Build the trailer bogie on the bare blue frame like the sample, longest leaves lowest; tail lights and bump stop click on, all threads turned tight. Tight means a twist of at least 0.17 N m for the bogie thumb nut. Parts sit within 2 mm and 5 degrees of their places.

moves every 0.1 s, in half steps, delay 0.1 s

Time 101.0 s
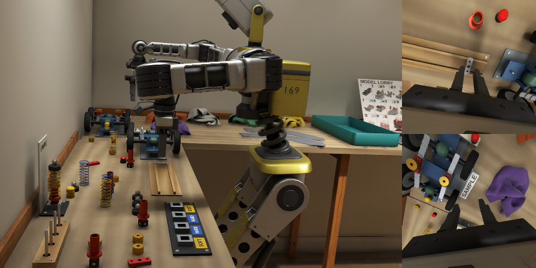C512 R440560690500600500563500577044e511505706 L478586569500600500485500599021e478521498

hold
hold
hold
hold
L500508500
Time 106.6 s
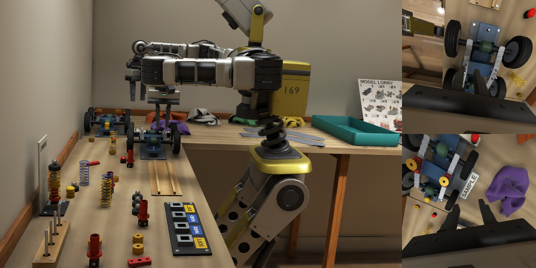C512 R440560690500600500563500578044e511505706 L470570613500600500400500492021e473516539

L426494416499540498505
L423498413500544500500
L424500415500546500500
L423504416500546500500
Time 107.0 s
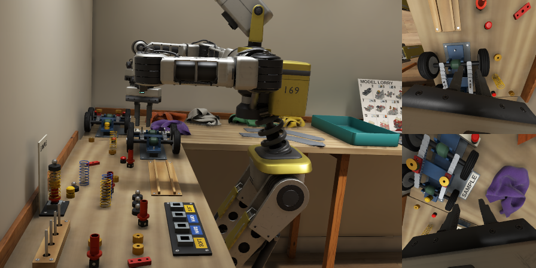C512 R440560690500600500563500578044e511505706 L456568598501600500402501517026e472516527

L424516418500546500500
L429534421500544500500
L432548424500540500500
L433550425500534500500
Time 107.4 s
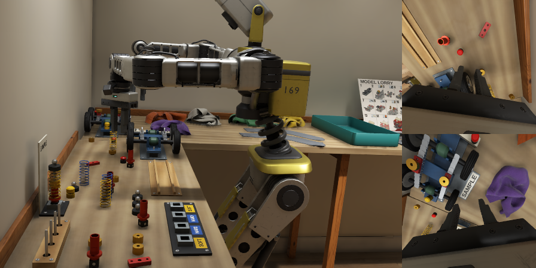C512 R440560690500600500563500578044e511505706 L438573578501600500415501552026e473518514

L443548433500528500500
L454546447498522501500
L469540466500514503500
L484534485
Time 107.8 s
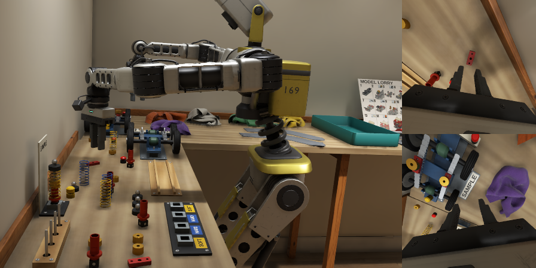C512 R440560690500600500563500577044e511505706 L427584564501600500426501567026e474522511

L496524495
L500512500
hold
hold
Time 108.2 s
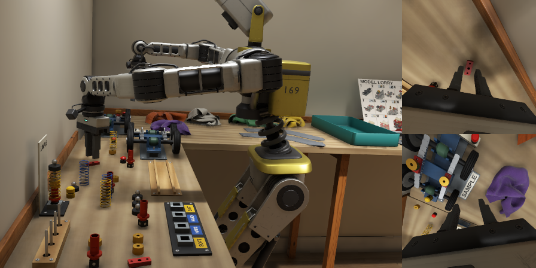C512 R440560690500600500563500577044e511505706 L425588563500600500427500568026e474524511

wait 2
L503510503
L505520503
L504526502
L500522500
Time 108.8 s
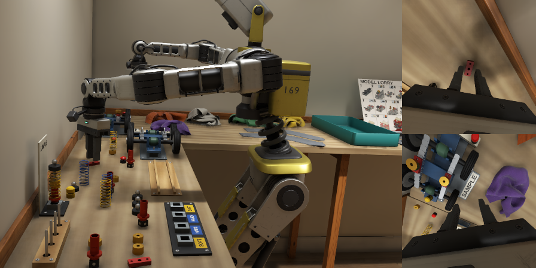C512 R440560690500600500563500578044e511505706 L426590564500600500427500568026e474525511

L500514500
hold
hold
hold
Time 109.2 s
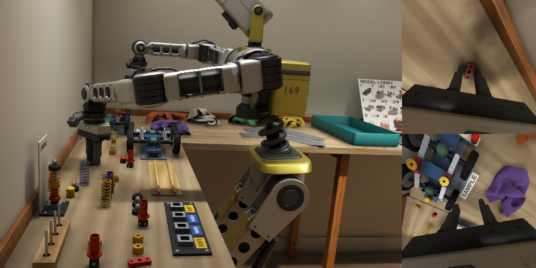C512 R440560690500600500563500578044e511505706 L426594564500600500427500568026e474527511

L500500500500500500474
hold
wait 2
L500490503500498500500
L502470506
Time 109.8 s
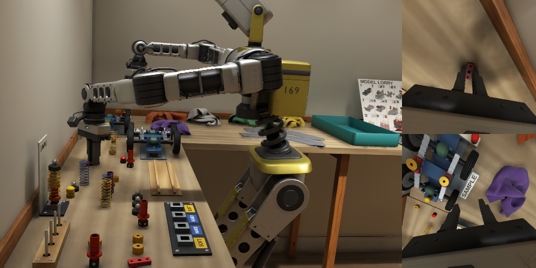C512 R440560690500600500563500578044e511505706 L426594564500600500427500568015e474527511

L511454522500492500500
L524446543500484500500
L535442562500474500500
L541438573499466498500
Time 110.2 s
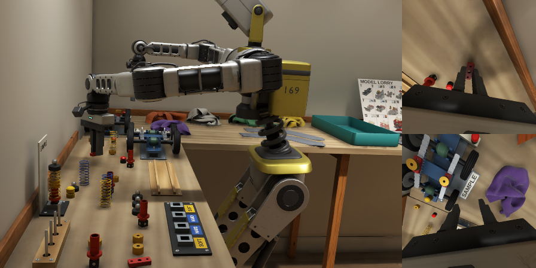C512 R440560690500600500563500577044e511505706 L429585568500600500423500563015e474523512

L544436578499460498500
L545436583500456500500
L547448586500452500500
L551468590500448500500
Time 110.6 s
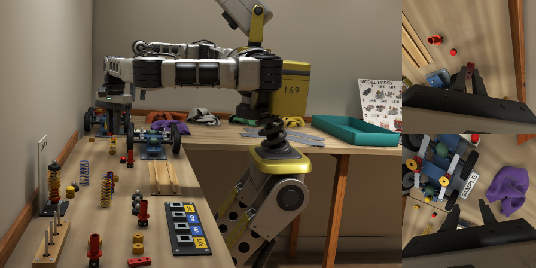C512 R440560690500600500563500577044e511505706 L439570588500600500406500534015e472515525

L552484595500446500500
L554490596500448500500
L547494586501458502500
L540502571501470502500
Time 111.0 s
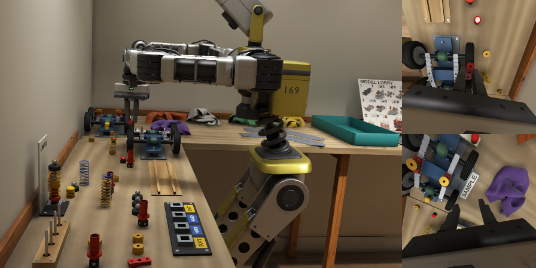C512 R440560690500600500563500577044e511505706 L450566606501600499400501500015e473514538

L526512546500480500500
L513522521
L502522506
L500512500
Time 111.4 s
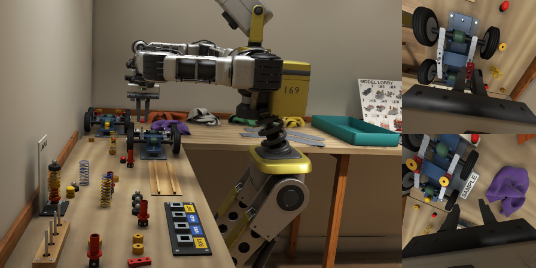C512 R440560690500600500563500578044e511505706 L456569616500600499401500484015e475516547

L500504500
hold
hold
hold
L499504498503500500500
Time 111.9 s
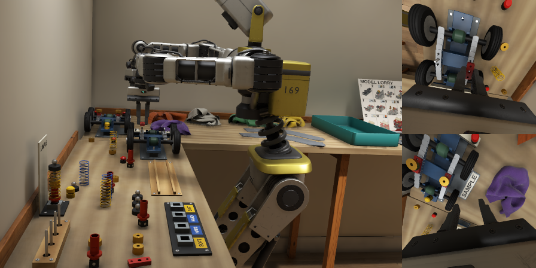C512 R440560690500600500563500578044e511505706 L456570616500600499401500485015e475516547

L499510498
L500516500
L501522502
L500524500
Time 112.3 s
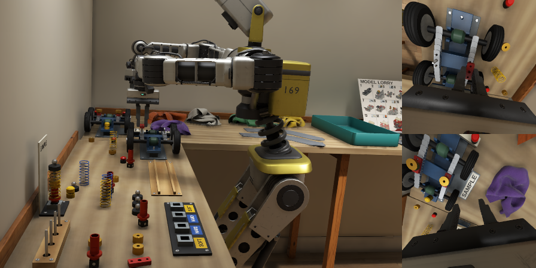C512 R440560690500600500563500577044e511505706 L456573616500600501401500485015e475517546

L500520500
L500512500
hold
hold
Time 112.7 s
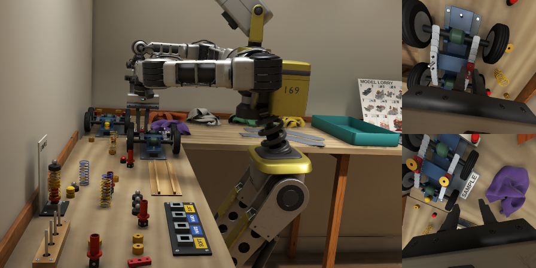C512 R440560690500600500563500577044e511505706 L456576616500600501401500485015e475519547

hold
L500500500500500500511
hold
hold
hold
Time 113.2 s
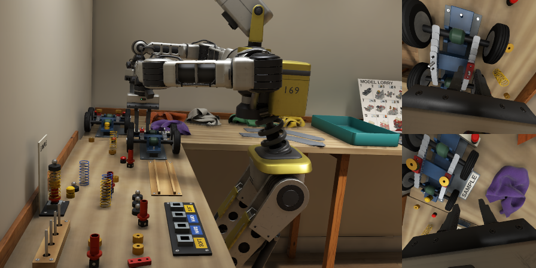C512 R440560690500600500563500577044e511505706 L456576616500600501401500485026e475519547

L500488500
L500464500
L502446487500496500500
L504436465500490500500
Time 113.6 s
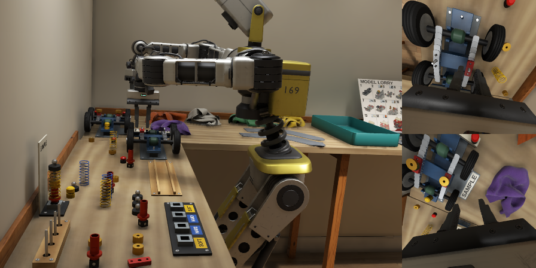C512 R440560690500600500563500577044e511505706 L456571616500600501401500484026e475517546

L508448435500480500500
L514476403500468500500
L516498383499456498495
L517504375499450498500
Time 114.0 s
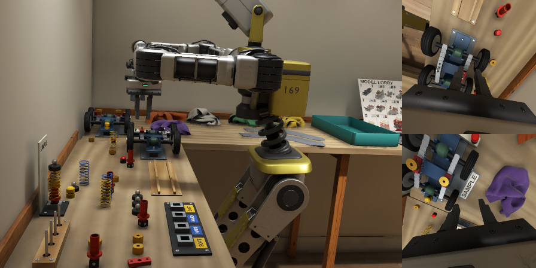C512 R440560690500600500563500578044e511505706 L458563600499600501406500466025e472512532

L518504377499446498500
L518502377499442498500
L518504377499438498500
L518504377499436498500
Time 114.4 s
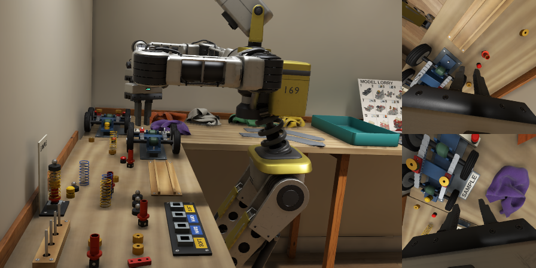C512 R440560690500600500563500578044e511505706 L462563573499600501428500431021e475513505

L518504377500436497500
L518504377500436497500
L518504377499436498500
L516502378499438498500
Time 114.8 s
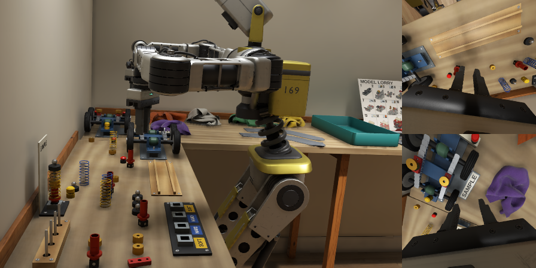C512 R440560690500600500563500578044e511505706 L466564543500600501474501403021e492515475

L518502379499440498500
L518502379499444498500
L518502377499448498500
L518502377500452500500
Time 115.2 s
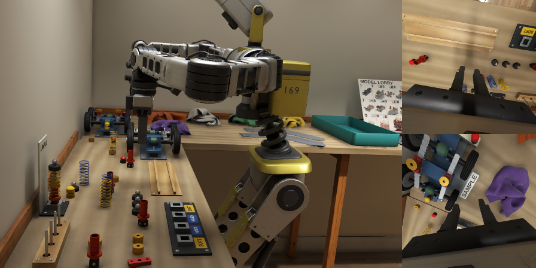C512 R440560690500600500563500578044e511505706 L469564519500600501512501401021e508515462

L516502378498462501500
L516502378497474500500
L518504379499486498500
L518502379
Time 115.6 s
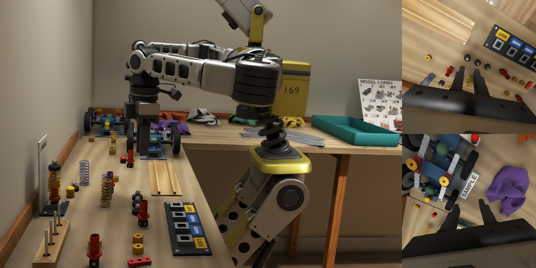C512 R440560690500600500563500577044e511505706 L473565489500600501538501407021e536514453

L516502378
L516502378
L516502378
L516502378
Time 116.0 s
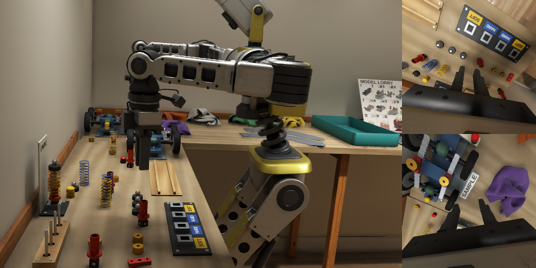C512 R440560690500600500563500577044e511505706 L477565462500600501538501407021e548512452

L518502379
L518502379
L516502378
L515502379
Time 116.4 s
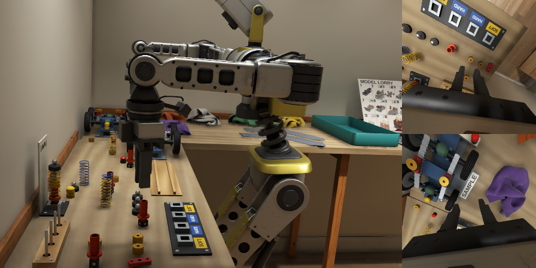C512 R440560690500600500563500577044e511505706 L481565436500600501538501407021e551512452

L514522396
L510558426
L503584458
L500590484
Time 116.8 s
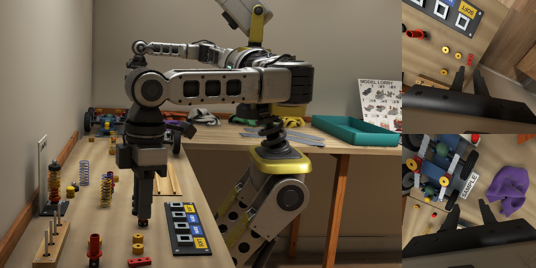C512 R440560690500600500563500577044e511505706 L483574419500600501538501407021e548513452

L499574498
L498552504
L498530501
L498514501
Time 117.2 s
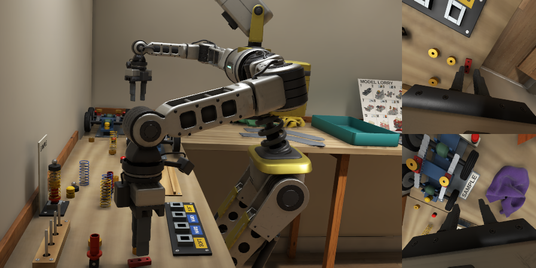C512 R440560690500600500563500577044e511505706 L483588418500600501538500407021e544515452

hold
hold
hold
hold
L495504504
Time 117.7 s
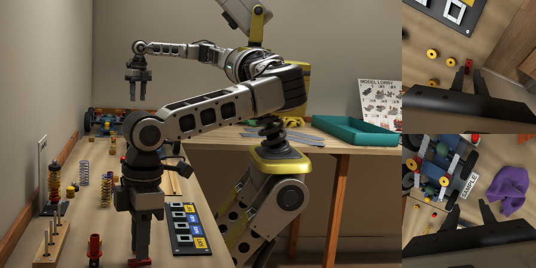C512 R440560690500600500563500577044e511505706 L483589418500600501538500407021e544515452

L491510505498498501500
L493512504
L498512501
L500516500
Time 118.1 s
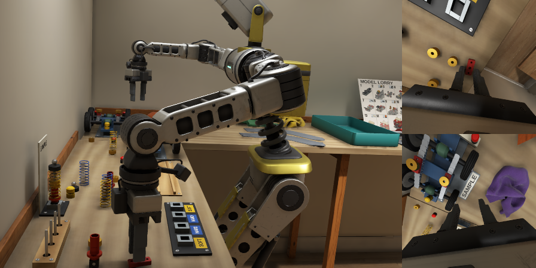C512 R440560690500600500563500578044e511505706 L482591419500600500538500408021e543516452

L500518500
L500512500
hold
hold
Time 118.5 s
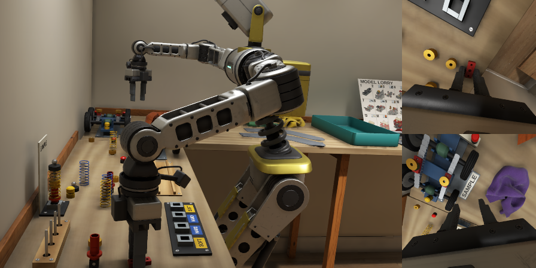C512 R440560690500600500563500578044e511505706 L482593419500600500538500408021e542516452

L500500500500500500479
hold
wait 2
L500498500
L500478500
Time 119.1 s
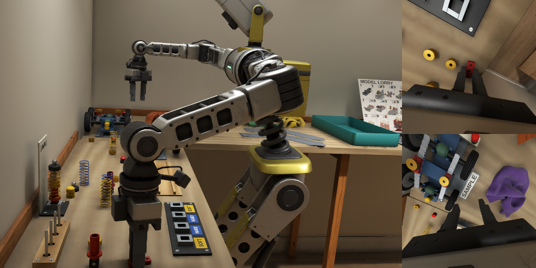C512 R440560690500600500563500578044e511505706 L482593419500600500538500408015e542516452

L500452500
L500426500
L501408502
L499398511500502500500
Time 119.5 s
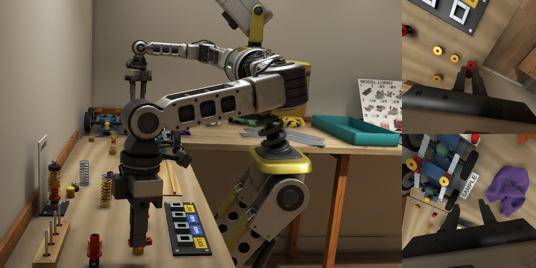C512 R440560690500600500563500577044e511505706 L482581419499600500538500408015e545515452

L498402528500506500500
L496436566502512499500
L497474600502518499500
L497492619502524499500
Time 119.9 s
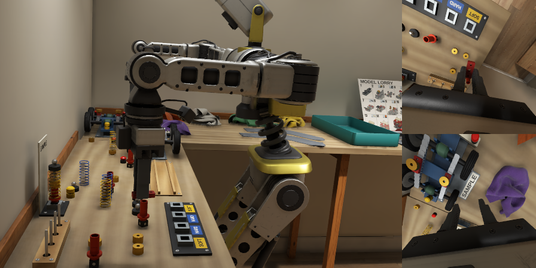C512 R440560690500600500563500577044e511505706 L481564433499600499530500405015e551511452

L496496622502526499500
L495498623502528499500
L495498623503528500500
L495498623503530500500
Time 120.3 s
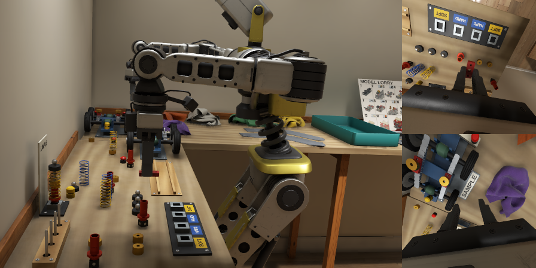C512 R440560690500600500563500577044e511505706 L480563459500600499510499401015e553511452

L495498623502532499500
L495498623502534499500
L495498623502534499500
L496496622500536500500
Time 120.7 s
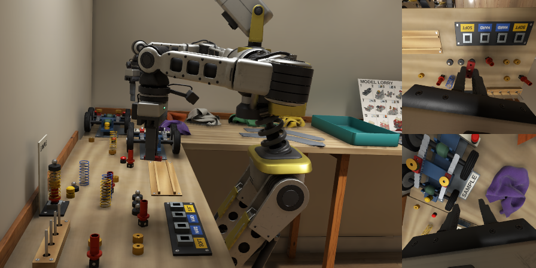C512 R440560690500600500563500577044e511505706 L480562482500600499488499401015e547512452

L495496620501536502500e420512508
L495496620503536500500e408506516
L495496620502536499500e396510526
L495496620502538499500
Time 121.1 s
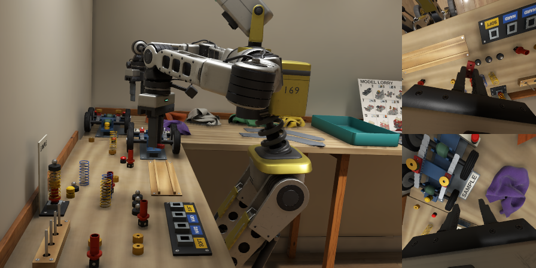C512 R440560690500600500563500577044e511506706 L479561512500600499459499409015e523516456

L495496620502538499500
L497496619500536500500
L495494620501536502500
L495494620501536502500
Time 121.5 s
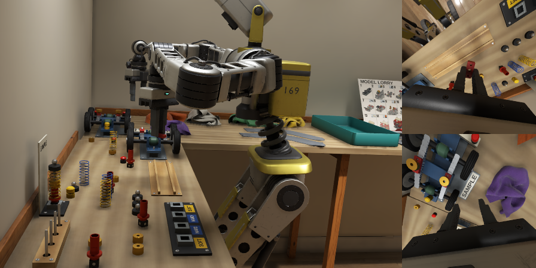C512 R440560690500600500563500577044e511506706 L478560535500600499438499422015e504518465

L495496620500536500500e408492595
L495496620502536499500e420470606
L495494620502534499500e432470611
L495494620501532502500
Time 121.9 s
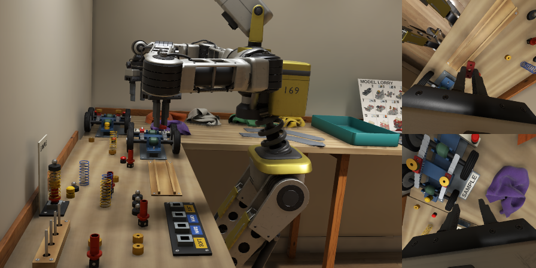C512 R440560690500600500563500577044e511505706 L477559561500600499419500441015e483516487

L495496620501532502500
L495496620503532500500
L495494620503530500500
L495494620501528502500
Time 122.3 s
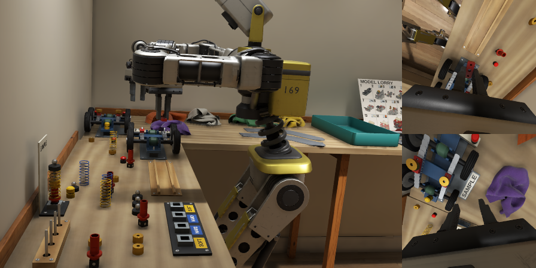C512 R440560690500600500563500577044e511505706 L476558587500600500407500462015e473513513

L495496620501526502500
L494498619503524500500
L494506610502520499500
L496534575500512500500
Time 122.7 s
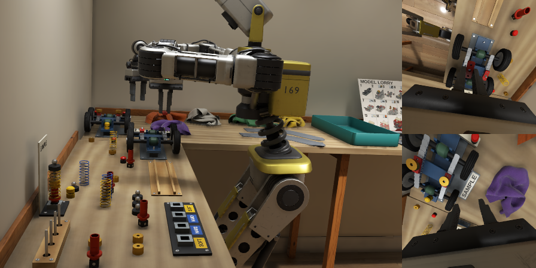C512 R440560690500600500563500577044e511505706 L475558616500600499402500482015e474511544

L497560534501506502500
L497556508
L497538500
L497520500
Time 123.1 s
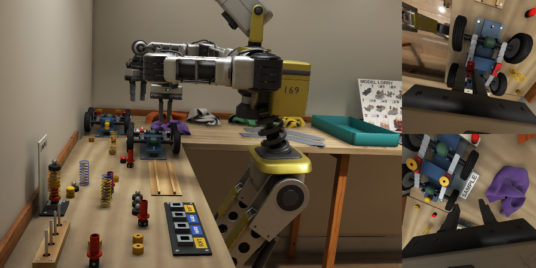C512 R440560690500600500563500578044e511505706 L475568620500600500401500485015e475515548

L500508500
hold
hold
hold
L500506500
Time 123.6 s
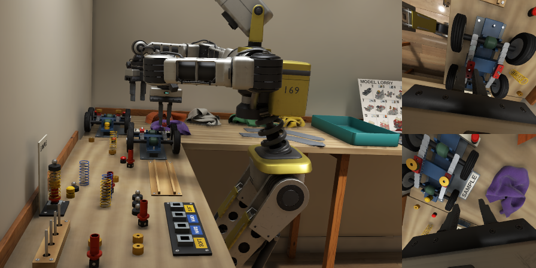C512 R440560690500600500563500577044e511505706 L475570620500600500401500485015e475517548

L503512500
L503518500
L501520502
L500522500
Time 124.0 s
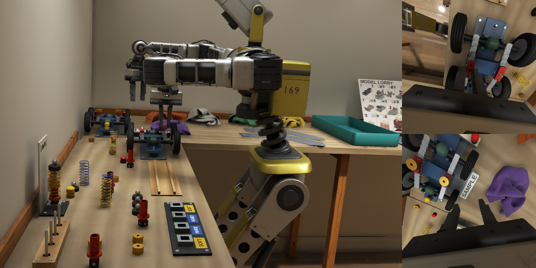C512 R440560690500600500563500577044e511505706 L475573620500600500401500485015e475518548

L500522500
L500514500
hold
hold
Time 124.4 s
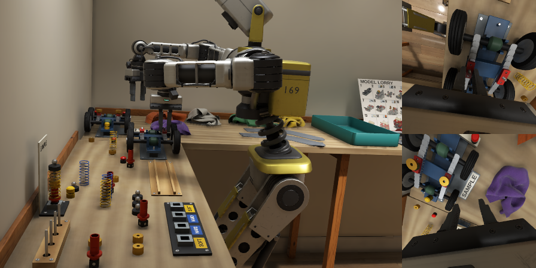C512 R440560690500600500563500578044e511505706 L475576620500600500401500485015e475520548

L500500500500500500511
hold
hold
hold
R498492494 L500488500
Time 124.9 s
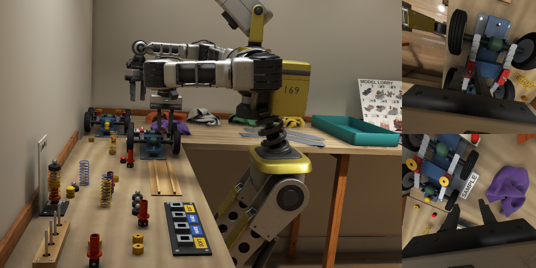C512 R440560690500600500563500577044e511505706 L475576620500600500401500485026e475520548

R496478483500502500500 L500466500
R489482459500508500500 L496454480500496500500
R481502429502514499500 L491458444500490500500
R473520404502520499500 L487472411502484499500
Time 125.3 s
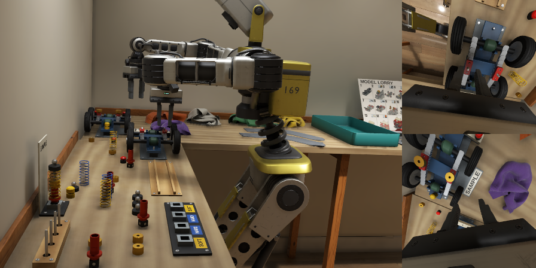C512 R439557684500600500566500575044e509504705 L475569617499600500402499482026e475517547

R470528391500526500500 L484484390500480500500
R470528386498528501485 L483490382499474498500
R470528386498528501500e432488448 L484492380499472498500
R470540394500526500500 L482494378499470498500
